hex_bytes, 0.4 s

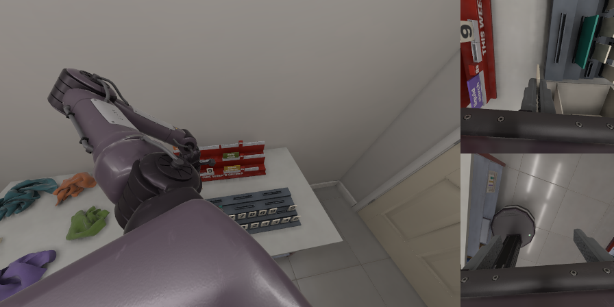R 464 396 -161, 0 100 0, 55 0 -84, 110. L -165 664 419, 0 100 0, 14 0 -99, 3. Base. Head 57 46. Camera 839, 0 73 69, 100 0 0

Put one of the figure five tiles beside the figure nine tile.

7FB8007FE8008008000008653737F08047F0827FFF800800800800800
